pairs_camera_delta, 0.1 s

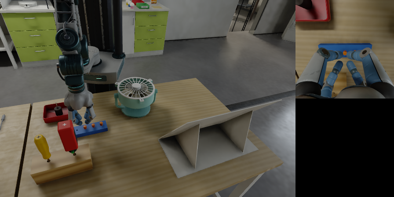R -279 88 770, -8 78 62, 91 32 -28, 22, tips 0 -20 157, 20 0 157, 0 20 158, -20 0 157. Base. Camera 654, 8 -78 -62

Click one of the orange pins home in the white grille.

position x=+0 y=+11 z=+9 rotation rx=+0.1 ry=-0.4 rz=-0.3 grip=+1 thumb thumb_x=+0 thumb_y=+0 thumb_z=+0 index index_x=+0 index_y=+0 index_z=+0 middle middle_x=+0 middle_y=+0 middle_z=+0 ring ring_x=+0 ring_y=+0 ring_z=+0 | base forward=+0 left=+0 turn_left=+0.0
